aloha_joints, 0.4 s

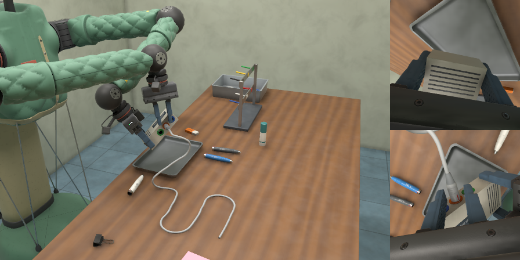R joints 99 35 -95 102 -95 88 -64, 810 -97 990, 18 -6 -98, -74 -66 -9, 26. L joints 101 12 -109 106 65 -90 -37, 745 -105 899, 52 26 -81, -67 72 -19, 70. Torso joints 594. Camera 1409 -1086 1530, -39 80 -45, 90 44 -1
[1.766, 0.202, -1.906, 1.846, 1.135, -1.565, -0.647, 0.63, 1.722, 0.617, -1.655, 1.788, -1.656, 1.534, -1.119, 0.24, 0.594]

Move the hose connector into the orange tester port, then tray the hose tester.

[1.701, 0.255, -1.809, 1.791, 1.276, -1.525, -0.581, 0.54, 1.795, 0.611, -1.621, 1.783, -1.581, 1.595, -1.125, 0.24, 0.595]
